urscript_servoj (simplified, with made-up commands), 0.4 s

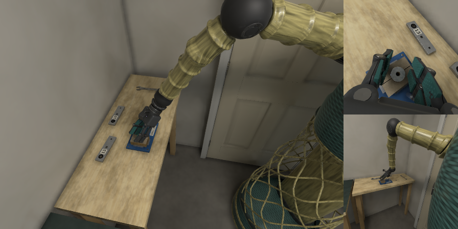R joints 112 -7 -24 97 128 -43 46, 879 -322 71, 64 21 -74, 31 -95 0, 45. Torso joints 834. Base. Camera 849 262 819, -16 -66 -73, -97 24 -1
servoj([1.9584, -0.1261, -0.4242, 1.6894, 2.2423, -0.7518, 0.7986])
rq_move(153)
set_torso([0.834])
set_base([0.000, 0.000, 0.0000])

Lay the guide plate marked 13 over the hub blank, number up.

servoj([1.9829, -0.1000, -0.4256, 1.6563, 2.1281, -0.7621, 0.8399])
